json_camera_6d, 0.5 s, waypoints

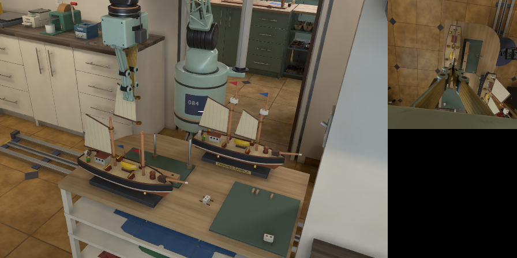R -201 -112 1086, -4 87 50, 43 -43 79, 2. Base. Camera 1635, 4 -87 -49
{"arm": {"position": [-0.201, -0.112, 1.086], "rotation": [-0.904, -0.240, 0.353, 0.425, -0.435, 0.794], "gripper": 0.002}, "base": [0.000, 0.000, 0.000]}

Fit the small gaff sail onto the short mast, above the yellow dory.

{"arm": {"position": [-0.202, -0.106, 1.085], "rotation": [-0.904, -0.238, 0.355, 0.425, -0.425, 0.799], "gripper": 0.000}, "base": [0.000, 0.000, 0.000]}
